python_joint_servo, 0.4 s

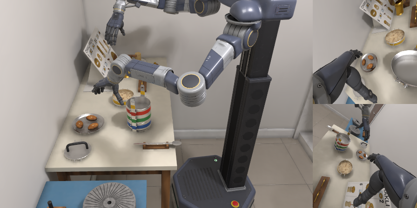R joints 62 78 -71 72 104 -84 -57, 525 -318 322, 0 1 -100, 42 91 0, 96, tips 13 -27 114, 21 121 114, 4 122 116, -13 122 113, -28 116 93. L joints 34 68 -83 74 77 -54 -16, 583 80 203, 0 0 -100, -62 79 0, 96, tips 15 28 114, 22 -121 115, 4 -121 116, -12 -122 112, -28 -117 93. Torso joints 696. Base. Camera 531 1156 883, -12 -82 -56, -99 14 -1
right.servo_j([1.077, 1.368, -1.232, 1.253, 1.815, -1.468, -0.991])
right.gripper.move(0.096)
right.move_thumb(0.013, -0.027, 0.114)
right.move_index(0.021, 0.121, 0.114)
right.move_middle(0.004, 0.122, 0.116)
right.move_ring(-0.013, 0.122, 0.113)
right.move_little(-0.028, 0.116, 0.093)
left.servo_j([0.593, 1.186, -1.452, 1.293, 1.336, -0.942, -0.284])
left.gripper.move(0.096)
left.move_thumb(0.015, 0.028, 0.114)
left.move_index(0.022, -0.121, 0.115)
left.move_middle(0.004, -0.121, 0.116)
left.move_ring(-0.012, -0.122, 0.112)
left.move_little(-0.028, -0.117, 0.093)
torso.move(0.696)
base.move(0.000, 0.000, 0.000)

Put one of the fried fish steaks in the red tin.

right.servo_j([1.067, 1.369, -1.233, 1.238, 1.815, -1.468, -0.997])
right.move_thumb(0.015, -0.028, 0.114)
right.move_index(0.022, 0.121, 0.115)
right.move_little(-0.028, 0.118, 0.091)
left.servo_j([0.585, 1.186, -1.450, 1.277, 1.342, -0.941, -0.294])
left.move_index(0.022, -0.121, 0.114)
left.move_little(-0.028, -0.118, 0.092)
base.move(0.054, -0.004, 0.000)
